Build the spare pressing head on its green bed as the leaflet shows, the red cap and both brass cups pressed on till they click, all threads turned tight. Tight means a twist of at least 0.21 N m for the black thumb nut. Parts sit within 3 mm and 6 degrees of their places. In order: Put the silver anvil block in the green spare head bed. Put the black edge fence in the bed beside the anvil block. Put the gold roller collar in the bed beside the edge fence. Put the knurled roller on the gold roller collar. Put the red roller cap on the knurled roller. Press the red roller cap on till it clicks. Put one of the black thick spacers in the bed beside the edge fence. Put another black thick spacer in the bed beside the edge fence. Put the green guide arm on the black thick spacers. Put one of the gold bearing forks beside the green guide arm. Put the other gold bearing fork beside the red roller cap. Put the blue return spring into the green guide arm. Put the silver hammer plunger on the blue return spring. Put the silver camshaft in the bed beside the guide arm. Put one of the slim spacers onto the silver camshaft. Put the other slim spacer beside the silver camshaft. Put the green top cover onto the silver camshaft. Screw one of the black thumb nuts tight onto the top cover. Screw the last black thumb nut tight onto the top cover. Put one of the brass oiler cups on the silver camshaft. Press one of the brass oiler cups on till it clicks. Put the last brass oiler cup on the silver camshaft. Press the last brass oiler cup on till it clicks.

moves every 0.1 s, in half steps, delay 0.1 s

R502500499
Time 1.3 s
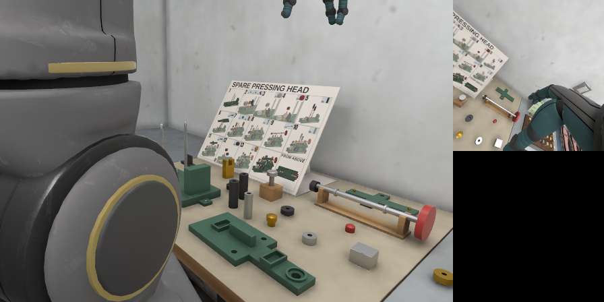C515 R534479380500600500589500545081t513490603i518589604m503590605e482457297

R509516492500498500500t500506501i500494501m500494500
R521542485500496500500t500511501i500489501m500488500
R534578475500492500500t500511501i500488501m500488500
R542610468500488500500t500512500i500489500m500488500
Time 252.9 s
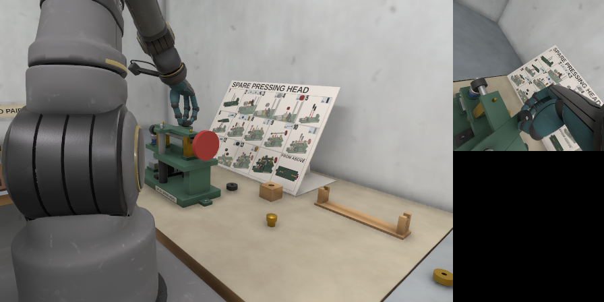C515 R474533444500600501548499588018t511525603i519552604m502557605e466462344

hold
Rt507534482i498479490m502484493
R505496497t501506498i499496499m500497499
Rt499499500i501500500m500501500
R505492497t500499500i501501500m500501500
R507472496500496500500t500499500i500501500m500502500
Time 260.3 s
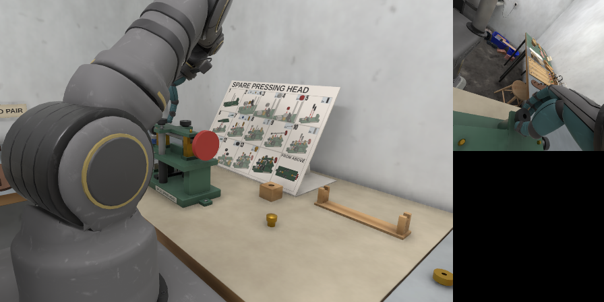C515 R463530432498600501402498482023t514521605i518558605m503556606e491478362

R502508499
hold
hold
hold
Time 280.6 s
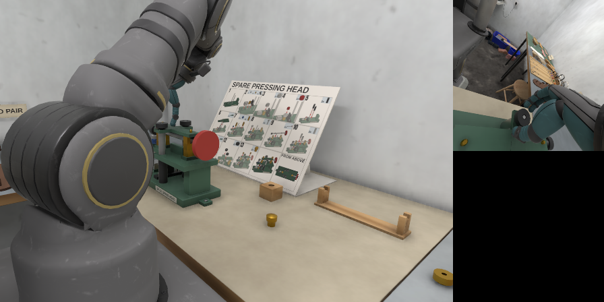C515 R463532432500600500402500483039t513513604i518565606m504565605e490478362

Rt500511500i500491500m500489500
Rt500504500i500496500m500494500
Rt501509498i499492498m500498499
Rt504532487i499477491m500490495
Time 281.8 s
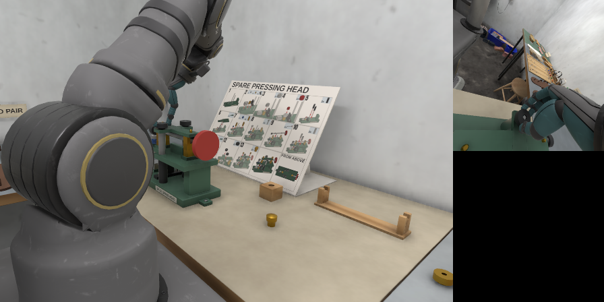C515 R463532432499600500401499489018t506524604i520554606m502555605e491477361

R502498499500526500500t513526490i497481493m502491497
R502498499500528500500t511518494i498485495m501494498
R503498498500528500500t508514496i499487496m501496499
R502500496500528500500t506516496
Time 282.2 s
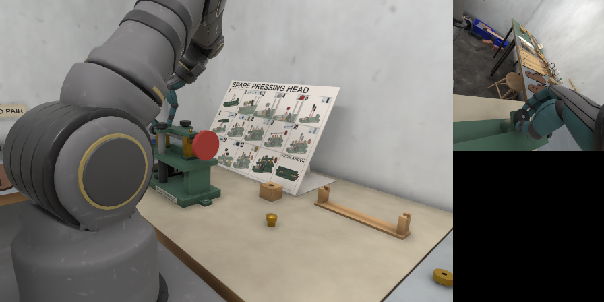C515 R463532433499600500400499505020t513522604i518556606m503554605e490474357

R502500496500528500500t505522493i498482494m500495498
R502498496500528500500t506532487i499476490m500491496
R502498496500528500500t507539480i499470486m501488495
R502498496500528500500t507541477i499469484m501487494
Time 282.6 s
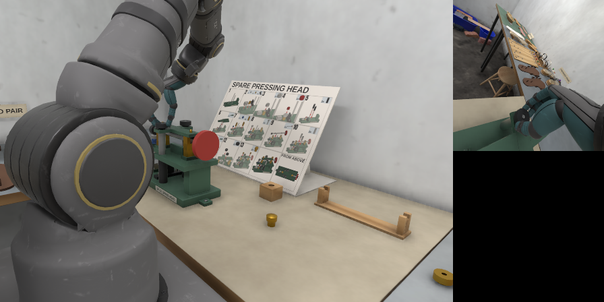C515 R463532433499600500403499524020t513522604i517556606m503554605e489470352

R502498496500528500500t508540478
R502498496500528500500t508539479i498470485
R501498497500528500500t509536482i498472487m501489495
R501498497500528500500t508533485i498474489m501490496
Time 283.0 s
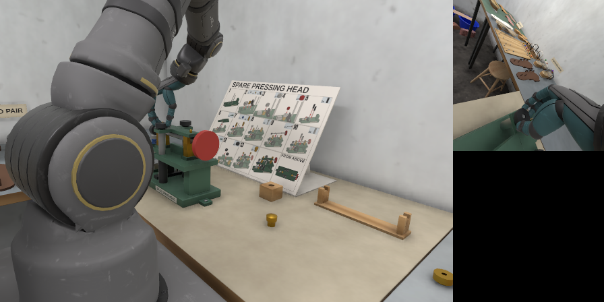C515 R463532433499600500408499539019t511523604i519555606m502554605e487467349

R502498496500530500500t508529488i498477491m501491497
R502498496500534500500t508527489i499479492m501493497
R502498496500538500500t507524491i499480493
R501498497500540500500t507522492i498481493m501494497
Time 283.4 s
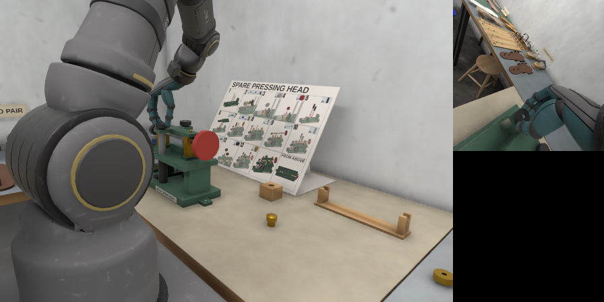C515 R463532432499600500417499556020t512523604i518556606m503554605e485465345

R502498499500544500500t507524492m501493497
R502498499500544500500t508528489i499477491m501491497
R502498496500538500500t509532486i498475489m501490496
R502498496500528500500t510534484i499474488m501489495
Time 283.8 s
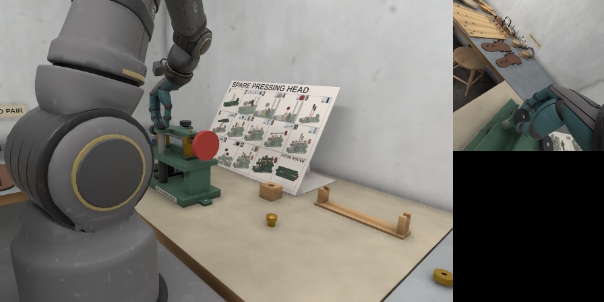C515 R462532432499600500434499575020t510522604i517556606m503554605e480462341

R503498498500520500500t510535483
R503498498500516500500i500473488
R503498498499516498500t511537482m500488495
R503498498499516498500i500472487
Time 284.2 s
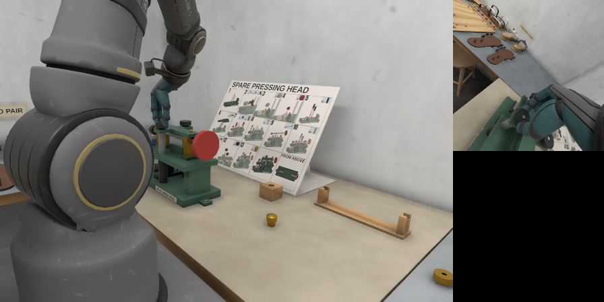C515 R463532433499600500444499583020t510523604i518555606m504555605e478460338

R501498497500516500500t511535483
R502498496500516500500t512534484i498474489m501489496
R503498498500518500500t512532485i499475489m501490496
R503498498500518500500t512531486i499476490
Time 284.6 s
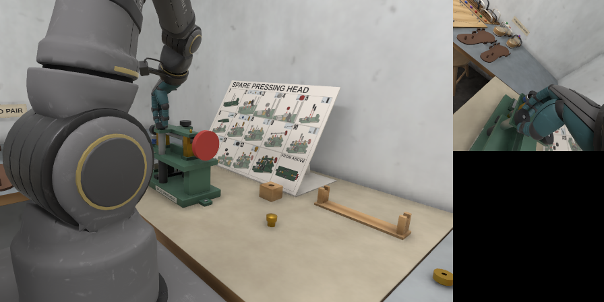C515 R463532432499600500452500588020t509523604i518555606m503555605e476460337

R502498499500496500500t512531487
Ri501476490
R503498498i502477491m501491496
hold
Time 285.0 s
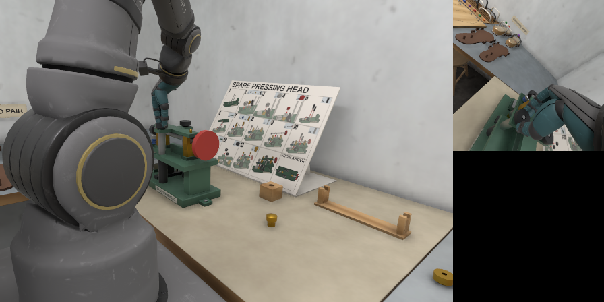C515 R462532433500600500452500587021t511522604i513556606m503554605e476460337

hold
Rt507522493i502484495m500495498
R501496497t501505499i500496499m500499500
Rt499499500i499501500m500501500
R502494496t500498500i498501500m500501500
R506478494t500498500i499502500m500502500
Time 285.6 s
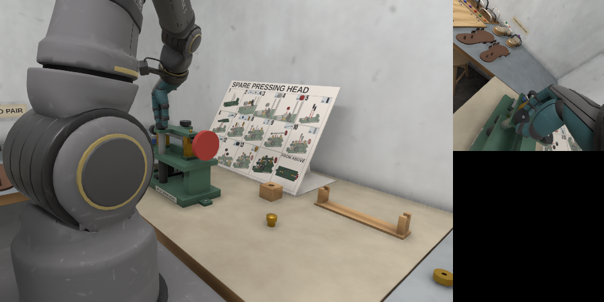C515 R463532433500600500452500588024t510520605i515558606m503555606e476460337

R516464488t501498500i499502500m500502500
R548462467500502500500t501494500i499505499m500506499
R581474445t501493500i501507499m500508500
R605486426500502500500t501495500i503505500
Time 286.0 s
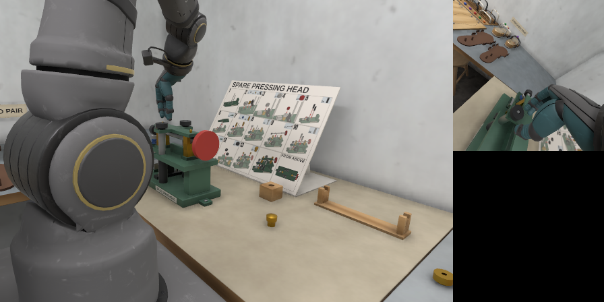C515 R467527429500600500452500588032t511517605i514562606m503560605e474459334

R615492420500502500500t501498500i503502500
R617496419500504500500
R617498419
R617502419
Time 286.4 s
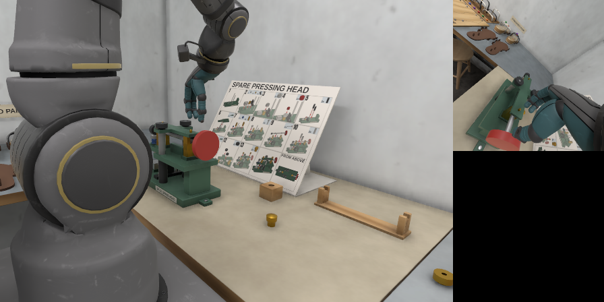C515 R490525413500600501454499589039t512513605i517565606m503565606e470457324

R617506419498502501500
R615520420
R611536425497504499500
R599562432
